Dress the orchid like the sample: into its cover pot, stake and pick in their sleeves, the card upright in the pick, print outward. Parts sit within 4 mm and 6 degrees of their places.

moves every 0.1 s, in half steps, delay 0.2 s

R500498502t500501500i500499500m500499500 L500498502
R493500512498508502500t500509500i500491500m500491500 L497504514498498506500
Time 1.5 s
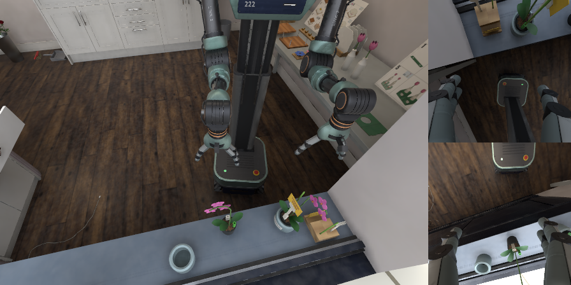C551 R501657356500600500600500493126t500425646i512574647m488574647e502605435 L592648356500600500400500507126t500575645i512426647m488426647e598609434

R483506525496518504500t500512500i500488500m500488500 L490510536493498516500
R470510542494532506500t500511500i500489500m500489500 L483522563486496527500
R459510560492546508500t500508499i500490499m500490499 L475530587480494537500
R452506573489554509500t500506500i500489500m500489500 L473534599480492543500
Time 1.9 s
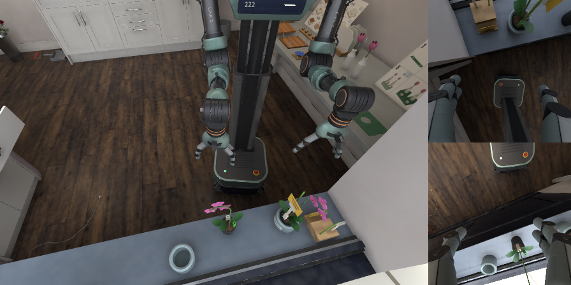C551 R498658359498600499599502483111t500435646i512563647m488563647e502607438 L590650361492600497400492506126t500575645i512426647m488426647e600610438

R450504579489558511500t500506500i500491500m500491500 L470536603479492547500
R450498579487556511500t500506500i500495500m500495500 L468538600477492547500
R452492579487556511500t500504500i500500499m500500499 L469540598477492547500
R451484581485554511500t500503501i500494500m500494500 L473534587482494541500
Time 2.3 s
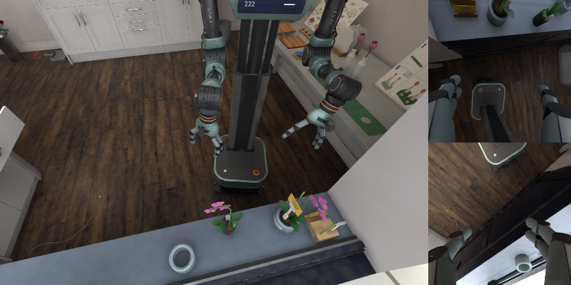C551 R488659374489599493584505446091t500443646i512552647m488552647e501612454 L584657381462591481407463504126t500575645i512426647m488426647e611615466

R453478584483554511500t500500499i500499500m500499500 L480524565486496531500
R458476576483548509500t500502499i500497500m500497500 L486516541491496520500
R469478558488536505500t500512500i500492500m500492500 L493506516496498508500
R480486535494522504500t500502500i500501500m500501500
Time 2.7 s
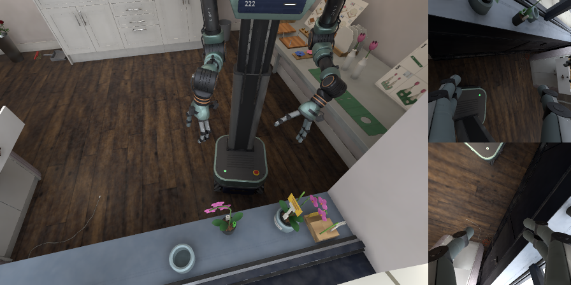C551 R478655392478597488556503417085t500446646i512549647m488549647e500615473 L578663397441575469420440506126t500575645i512426647m488426647e622609492

R493494514 L500500498
hold
hold
hold
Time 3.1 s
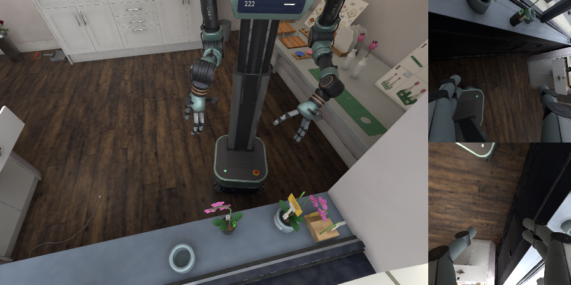C551 R475653398474596487544500410081t500450646i512548647m488548647e499614482 L578664398440573468421438507126t500575645i512426647m488426647e623608494

hold
hold
R498498504 L500496504
hold
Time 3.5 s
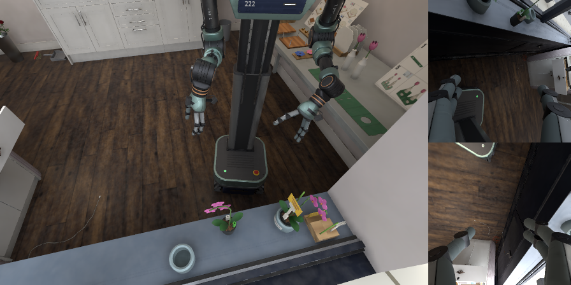C551 R475653398474596487544500410083t500449645i512549647m488549647e499614482 L578664398440573468421439507126t500575645i512426647m488426647e623608494

hold
hold
B505501505
B517503519
B532506536
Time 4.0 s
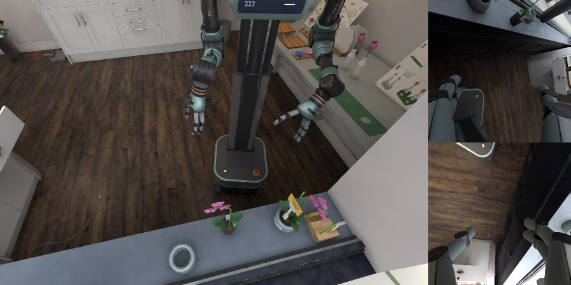C551 R475653398474596487544500410083t500449645i512549647m488549647e499614482 L578664398440573468421439507126t500575645i512426647m488426647e623608495

B545509551
B554512560
L503504490 B556513562
B551511556
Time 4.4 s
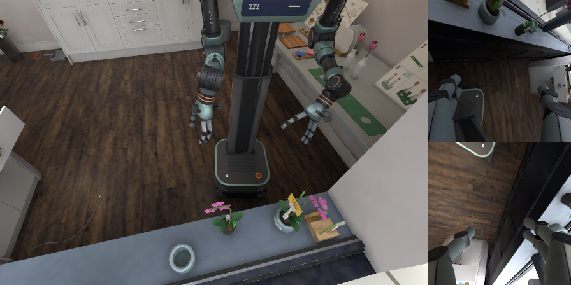C551 R484652381475596484552499415083t500449645i512549647m488549647e501614466 L587663391443573462421439500126t500575645i512426647m488426647e623608490

B540509546
B525506530
B509502512
hold
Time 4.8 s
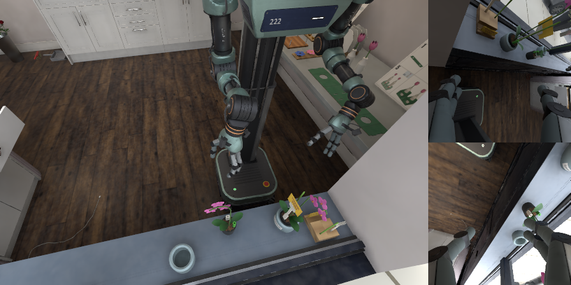C551 R508653346478596482566501425083t500449645i512549647m488549647e509614436 L607664373450574454423438486126t500575645i512426647m488426647e625607480

hold
hold
hold
hold
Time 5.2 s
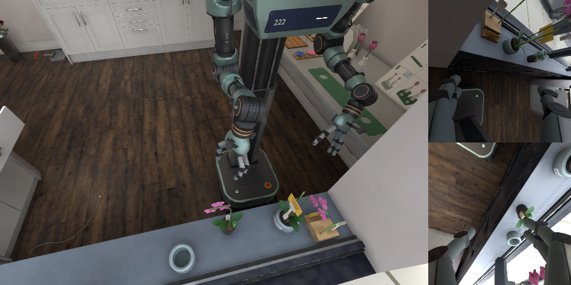C551 R510652346479596480567500426083t500449645i512549647m488549647e510614433 L609663375451573452423439485126t500575645i512426647m488426647e626607480

hold
hold
hold
hold
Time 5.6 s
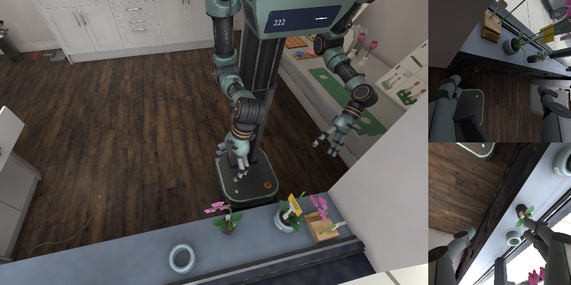C551 R510653344478596481567500426083t500449645i512549647m488549647e510614433 L610664373451573453423439484126t500575645i512426647m488426647e625608479

R503514486
R508534468
R513554451
R515568439
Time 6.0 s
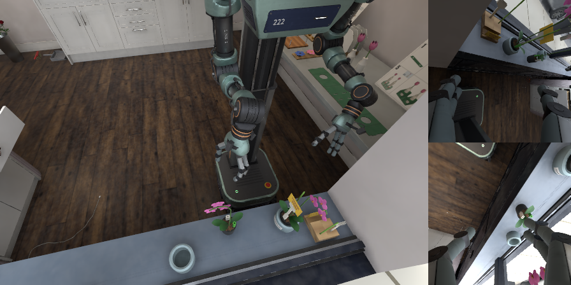C551 R510654344479596480567500426083t500449645i512549647m488549647e510614432 L609664374451573452423439485126t500575645i512426647m488426647e625608479

R516574433
R516574431
R516572435
R515572437
